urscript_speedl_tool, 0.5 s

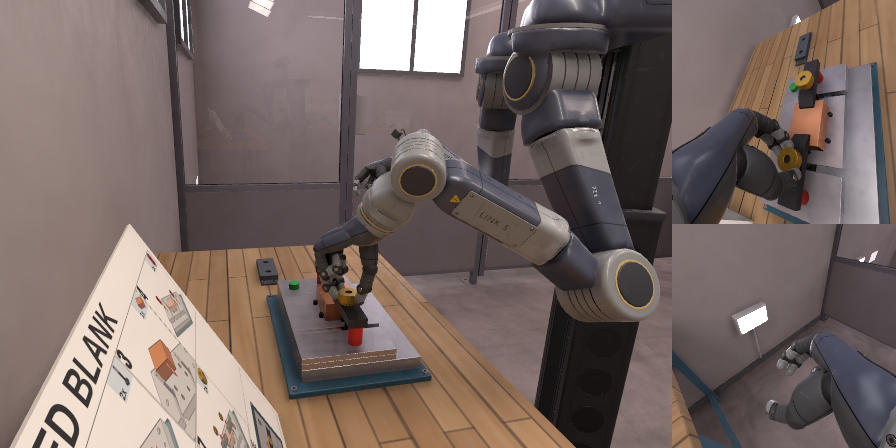R 97 274 1373, -45 79 -43, -69 0 72, 42, tips 15 18 124, 24 75 125, 6 75 125, -10 40 66, -21 39 59. L 27 283 624, 0 100 0, 76 -1 -64, 23, tips 18 -28 124, 24 -66 125, 6 -64 125, -10 -43 56, -22 -41 51. Base. Camera 1212, 1 27 96, 100 -3 0

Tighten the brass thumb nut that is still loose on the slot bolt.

speedl(in_tool([0.000, 0.000, 0.000, 0.00, 0.00, 0.00]), a=5) # right
rq_move(144) # right
set_thumb([0.000, 0.000, 0.000]) # right
set_index([0.000, 0.000, 0.000]) # right
set_middle([0.000, 0.000, 0.000]) # right
set_ring([0.000, 0.000, 0.000]) # right
set_little([0.000, 0.000, 0.000]) # right
speedl(in_tool([0.002, -0.001, 0.000, 0.00, 0.00, 0.16]), a=5) # left
rq_move(234) # left
set_thumb([-0.004, -0.001, -0.001]) # left
set_index([-0.001, 0.002, 0.000]) # left
set_middle([0.000, 0.000, 0.000]) # left
set_ring([0.000, 0.000, 0.000]) # left
set_little([0.000, 0.000, 0.000]) # left
set_base([0.000, 0.000, 0.000])
